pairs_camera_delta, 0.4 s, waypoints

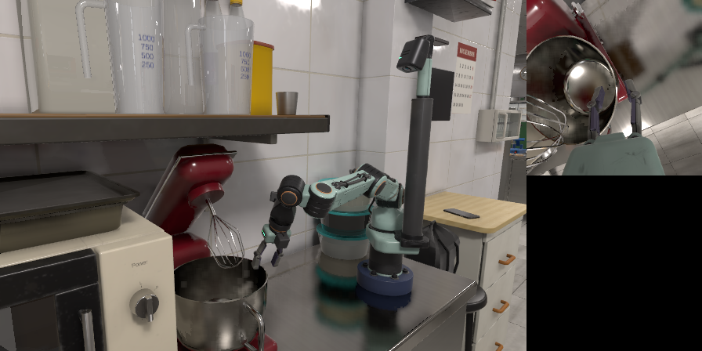R 6 189 753, -23 80 56, 92 -1 40, 35. Camera 526, 0 -99 -17

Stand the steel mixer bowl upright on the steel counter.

position x=-9 y=+35 z=+24 rotation rx=+0.1 ry=+0.0 rz=+0.0
